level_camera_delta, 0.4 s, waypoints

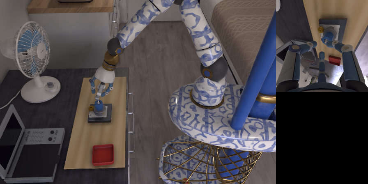R -189 769 803, -38 91 -16, 80 24 -56, 31, tips 0 -25 147, 20 12 146, -20 12 146. Base. Camera 911, -1 69 73, 100 1 0

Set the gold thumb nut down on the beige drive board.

R447503525490509458513t500494500i505503500m495503500 B500500500
